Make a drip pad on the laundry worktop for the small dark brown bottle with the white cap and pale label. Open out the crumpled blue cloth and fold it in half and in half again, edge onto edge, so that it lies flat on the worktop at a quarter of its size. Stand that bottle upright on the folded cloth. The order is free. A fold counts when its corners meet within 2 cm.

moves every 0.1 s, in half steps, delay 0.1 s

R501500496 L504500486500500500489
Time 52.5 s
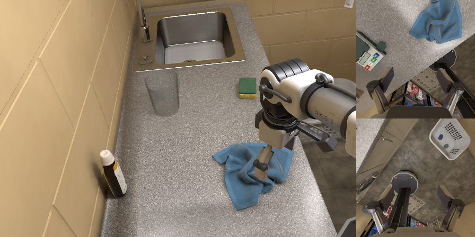C544 R643632516500600500571500571096e684522473 L539640357501600498571500571096e571567284

L494500503500494500500
L479502536502486500479
L466504570502478500500
L457506593502474500484
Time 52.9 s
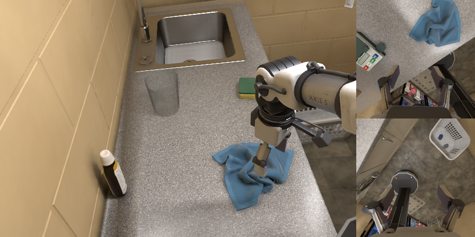C544 R643632516500600500571500571096e684522473 L537640361501600499567500575073e570557292

L452506600502472502500
R501500496 L450508600504472503483
L453508596504472503500
L453508596504472503484
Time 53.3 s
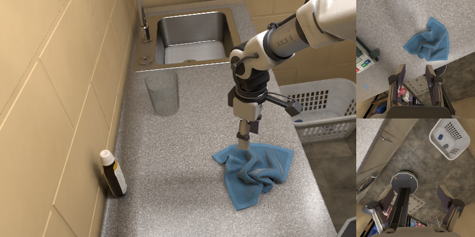C544 R643632517500600499571501571096e684522473 L528641381501600498552501585046e567537327

L454506599504472503500
L454506601504472503488
L457506595504474503500
L460506583504476503500
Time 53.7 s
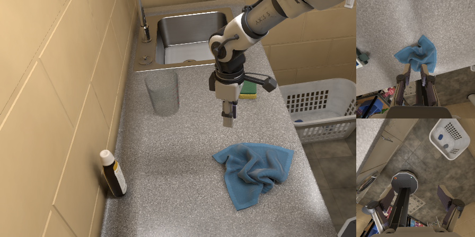C544 R643632516500600500571500571096e684521472 L519642400500600499536501593023e566538354

L472504557504482501500
L487502524504490501500
L498500502
hold
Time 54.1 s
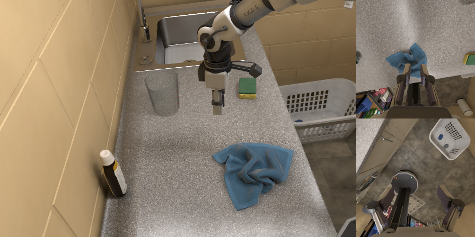C544 R643632517500600499571501571096e684521472 L514643410500600500526500596023e566543367

L501500494
R500502498
R500508498e495528525 L499508496e498524528
R499520496e495538524 L501520496e498536526
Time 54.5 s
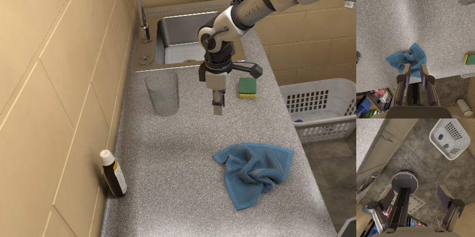C544 R643632516500600499571501571096e684521472 L514643410500600500526500596023e566543367

R499532494e495552524 L501534494e500550526
R499544494e495564525 L501546494e498560526
R501554496e492570527 L499556494e498568528
R501560496e492574529 L501560494e496572530
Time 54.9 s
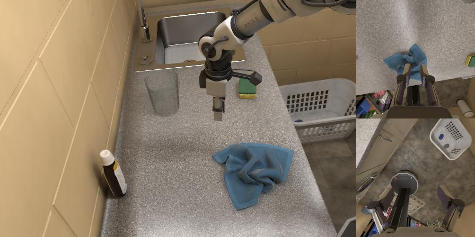C544 R643639516500600499571501571096e684527473 L514650410500600501526500596023e566548367

R501554496e493570525 L501556496e498568528
R499548496e495566524 L501550496e500564526
R501544494e495566524 L501546494e500562526
R501544494e495564522 L501544492e501562524
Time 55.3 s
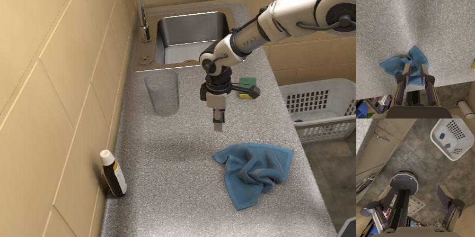C544 R643649517500600499571501571096e683537473 L514660410500600500526500596023e566558368

R501544494e495564522 L501544494e501562524
R499546496e495566524 L501548494e500564526
R499546496e495566524 L501548496e500564526
R499546496e495566524 L501548496e501564524
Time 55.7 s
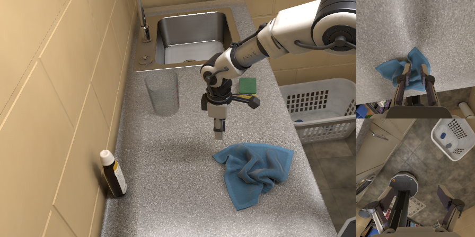C544 R643658516500600499571501571096e683545473 L514669410500600500526500596023e566567368

R501546496e497566524 L501548496e501564524
R501546496e497566522 L501546494e501562524
R501548496e495568524 L501548494e499564524
R501548496e495566522 L501548494e499564524
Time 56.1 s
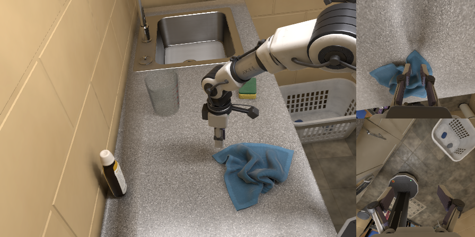C544 R643667516500600499571501571096e683555473 L514678410500600500526500596023e566576368

R501540496e497562520 L501544496e501560524
R501530496e500556518 L501532496e503554523
R499516496e500540518 L501516496
hold
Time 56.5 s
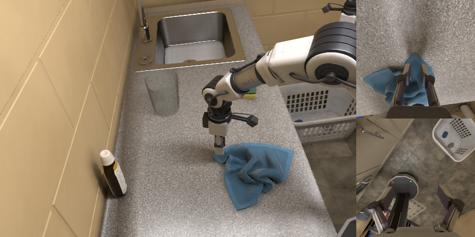C544 R643674516500600499571501571096e684563473 L514685410500600500526500596023e566584368

hold
hold
hold
hold
R501500496 L501504496
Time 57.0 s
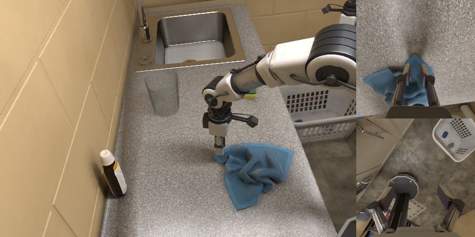C544 R643675516500600499571501571096e684564473 L514686410500600500526500596023e566585368

L501508496
L499512496
L499514496
L499514496
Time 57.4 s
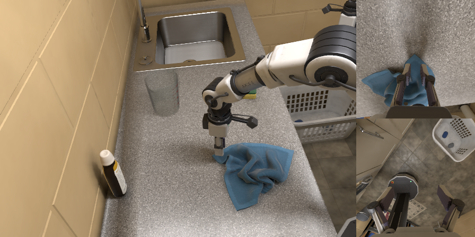C544 R643674516500600499571501571096e684564473 L514687410500600500526500596023e566586368

L498514498
L498514498
L498514498
L499514496500498500500
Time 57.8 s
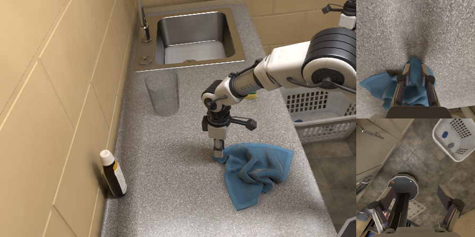C544 R643674516500600499571501571096e684564473 L513689410500600500526500596023e565588369

L499514496
L496514497
L496512497
L498514498
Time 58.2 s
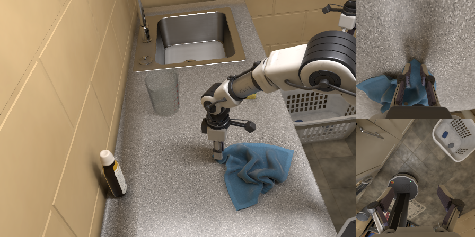C544 R643674516500600499571501571096e684564473 L513692411500600500526500597023e565590370

L501514496
L501514496
L499512496
L499512496
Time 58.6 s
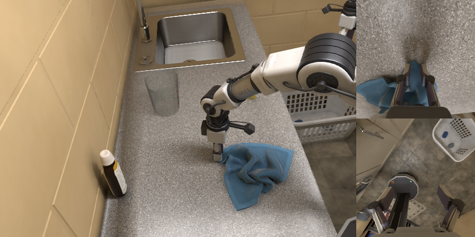C544 R643675516500600499571501571096e684564473 L513694411500600500526500597023e564591371

R501500496 L503502496
L501500496
hold
hold
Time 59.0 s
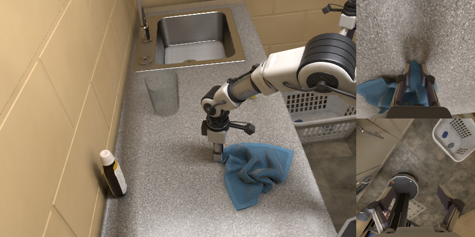C544 R643675516500600499571501571096e684564473 L513694411500600500526500597023e564592371

hold
hold
R501500496
L501504494
L501506494
hold
L501506496
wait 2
L532506502500496500500
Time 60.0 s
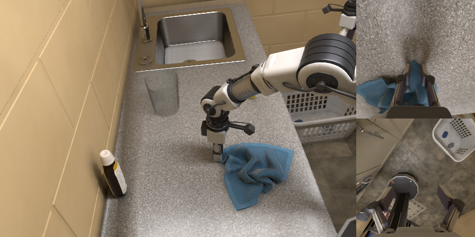C544 R643675516500600499571501571096e684564473 L512694411500600500526500597023e564592371

L565506513500492500500
L592506519500488500500
L600506522500488498500
L600506522500488498500
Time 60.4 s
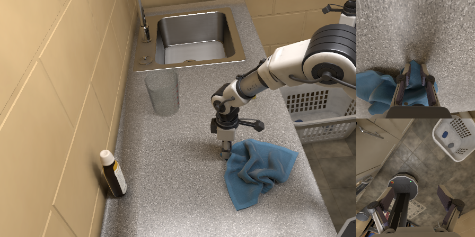C544 R643675516500600499571501571096e684564473 L522694413499600500522500598023e568587373

L600506524500488498500
L598506523501488496500
L600506524499488492500
L599506526500486486500
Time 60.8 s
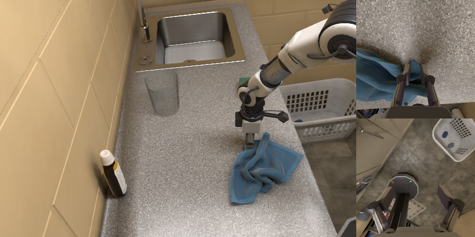C544 R643675516500600499571501571096e684564473 L540694419499600500514500599023e577579380

L599504528500486482500
L599504530501486480500
L597504529500488482500
L589504526500490484500
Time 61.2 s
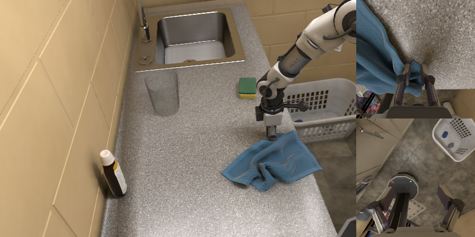C544 R643675516500600499571501571096e684564473 L558694425508600499506500600023e587576389

L576504520500492484500
L547504510502494488500
L522504503
hold
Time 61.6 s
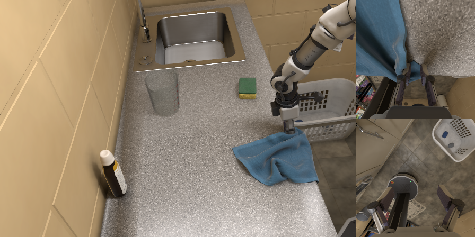C544 R643675516500600499571501571096e684564473 L572694429516599499500501600023e595574396

hold
hold
hold
hold
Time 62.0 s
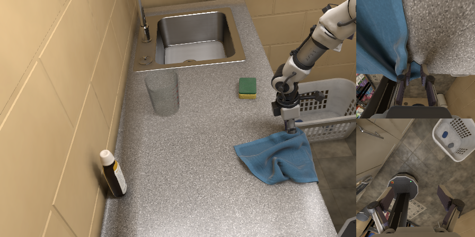C544 R643675516500600499571501571096e684564473 L573694429517599500500500600023e595574396

hold
hold
hold
hold
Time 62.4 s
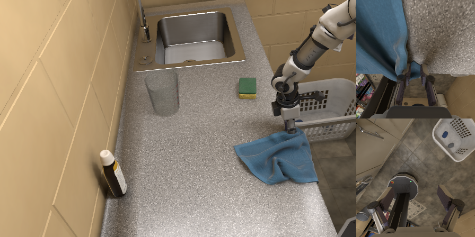C544 R643675516500600499571501571096e684564473 L573694429517599500500500600023e595574396

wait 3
L500504530501496492500
L501504565502494486500
L500504593501492480500
L500504601503490478500
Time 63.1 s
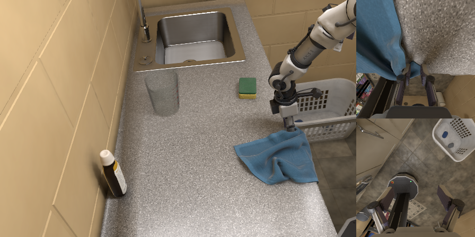C544 R643674516500600500571501571096e684564473 L573694435521598501498500600023e595577399

L498504601503490478500
L499504599505490478500
L500504601505490478500
L503504599505490478500
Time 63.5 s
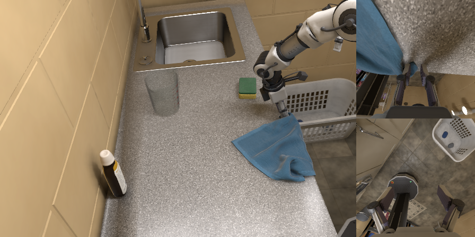C544 R643675516500600499571501571096e684564473 L572694454534594502492501600023e594588407

L502504589505492480500
L502504573504492484500
L504504543503496490500
hold
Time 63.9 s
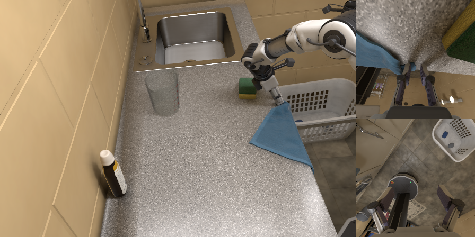C544 R643675516500600499571501571096e684564473 L572694471545589505487501599023e591603413

hold
L503504496
hold
hold
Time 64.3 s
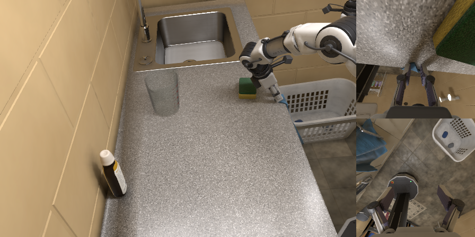C544 R643674516500600499571501571096e684564473 L572694474546588506486500599023e590606414

hold
hold
hold
hold
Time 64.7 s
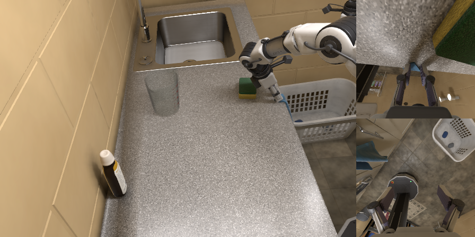C544 R643675516500600499571501571096e684564473 L572694474546588506486500599023e590606414

hold
hold
hold
hold
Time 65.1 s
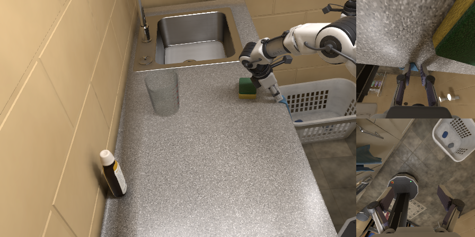C544 R643675516500600499571501571096e684564473 L572694474546588506486500599023e590606414

hold
hold
hold
hold
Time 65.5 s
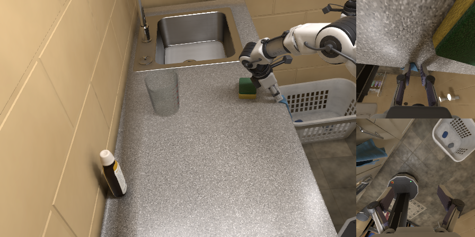C544 R643675516500600499571501571096e684564473 L572694474546588506486500599023e590606414

hold
hold
hold
hold
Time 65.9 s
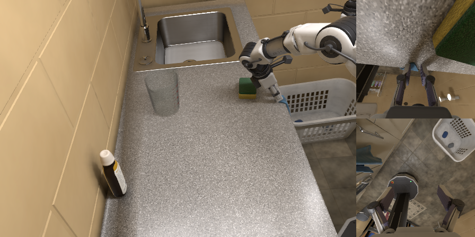C544 R643675516500600499571501571096e684564473 L572694474546588506486500599023e590606414

hold
hold
hold
hold
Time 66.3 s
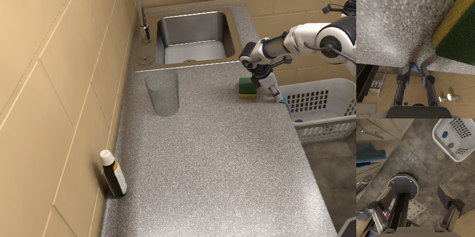C544 R643675516500600499571501571096e684564473 L572694474546588506486500599023e590606414

hold
hold
hold
hold
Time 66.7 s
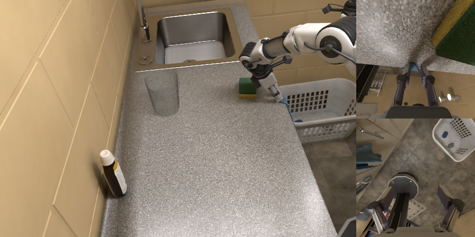C544 R643675516500600499571501571096e684564473 L572694474546588506486500599023e590606414

hold
hold
hold
hold
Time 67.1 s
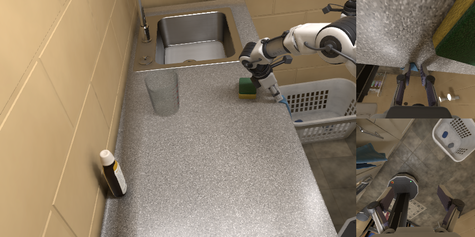C544 R643675516500600499571501571096e684564473 L572694474546588506486500599023e590606414

hold
hold
hold
hold
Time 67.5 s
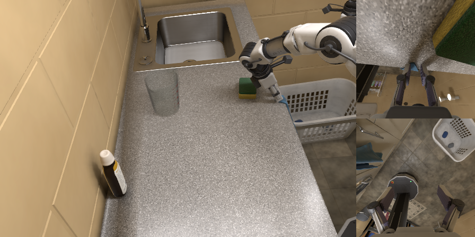C544 R643675516500600499571501571096e684564473 L572694474546588506486500599023e590606414

hold
hold
hold
hold
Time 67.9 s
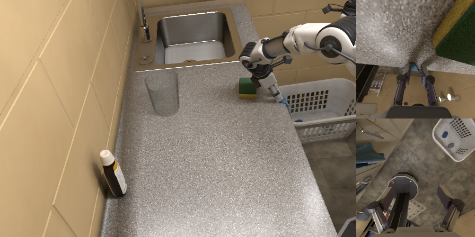C544 R643675516500600499571501571096e684564473 L572694474546588506486500599023e590606414

hold
hold
hold
hold
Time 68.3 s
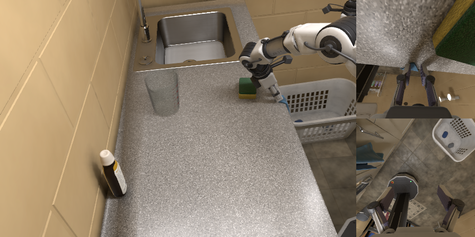C544 R643675516500600499571501571096e684564473 L572694474546588506486500599023e590606414

hold
hold
hold
hold
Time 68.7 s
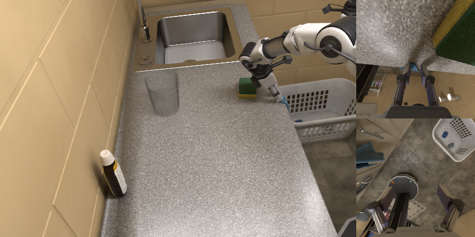C544 R643675516500600499571501571096e684564473 L572694474546588506486500599023e590606414

hold
hold
hold
hold
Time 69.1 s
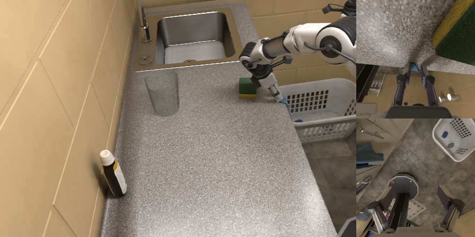C544 R643675516500600499571501571096e684564473 L572694474546588506486500599023e590606414

hold
hold
hold
hold
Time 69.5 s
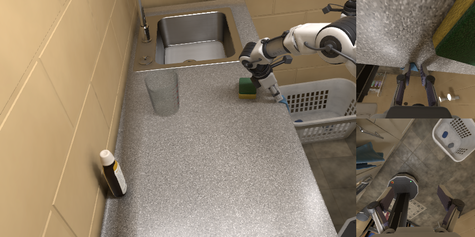C544 R643675516500600499571501571096e684564473 L572694474546588506486500599023e590606414

hold
hold
hold
hold
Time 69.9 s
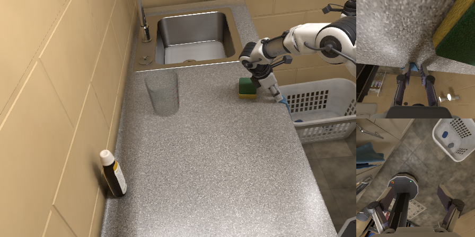C544 R643675516500600499571501571096e684564473 L572694474546588506486500599023e590606414

hold
hold
hold
hold
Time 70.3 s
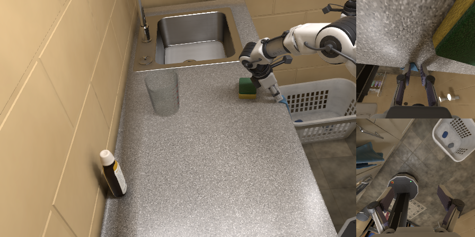C544 R643675516500600499571501571096e684564473 L572694474546588506486500599023e590606414

hold
hold
hold
hold
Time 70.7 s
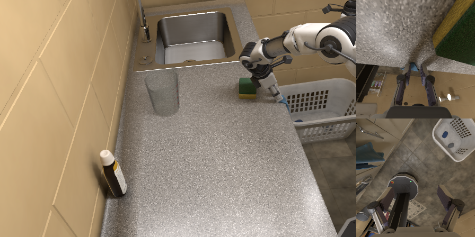C544 R643675516500600499571501571096e684564473 L572694474546588506486500599023e590606414

hold
hold
hold
hold
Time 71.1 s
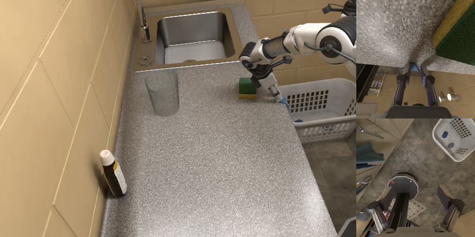C544 R643675516500600499571501571096e684564473 L572694474546588506486500599023e590606414

hold
hold
hold
hold
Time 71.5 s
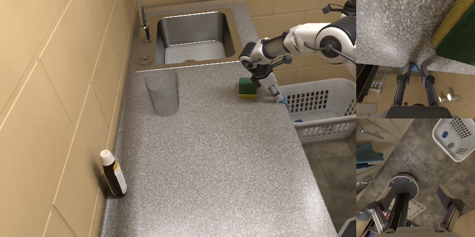C544 R643675516500600499571501571096e684564473 L572694474546588506486500599023e590606414

hold
hold
hold
hold
hold
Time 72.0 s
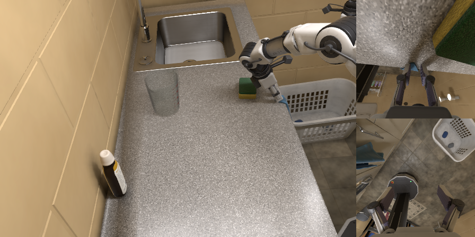C544 R643675516500600499571501571096e684564473 L572694474546588506486500599023e590606414

hold
hold
hold
hold
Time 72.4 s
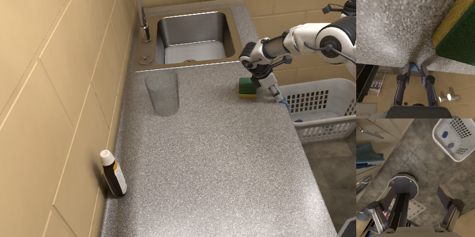C544 R643675516500600499571501571096e684564473 L572694474546588506486500599023e590606414

hold
hold
hold
hold
L503506496499500508500
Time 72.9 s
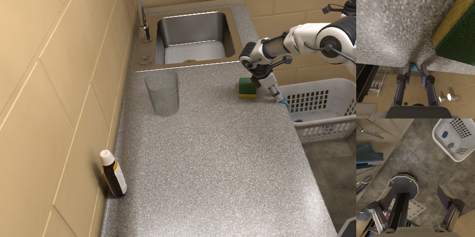C544 R643675516500600499571501571096e684564473 L572694474546588506486500599023e590606414

L505506497498500516500
L505506497497500526500
L506508497497500534500
L506508497497500540500
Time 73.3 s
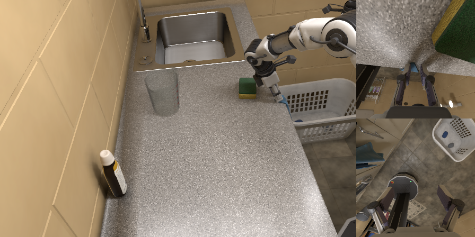C544 R643675516500600499571501571096e684564473 L573694474536593505486501599023e593603415

L506508497494500542500
L506508497495500538500
L505508497495500534500
L497506494498500526500
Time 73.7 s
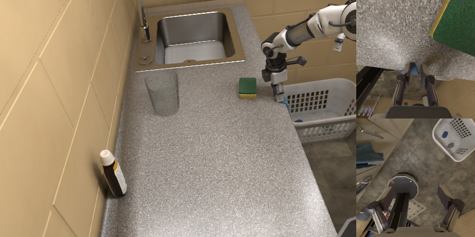C544 R643675516500600499571501571096e684564473 L574694474512599502485500599023e604595418

L491506491498500518500
L491506491
L495506491
L499506494
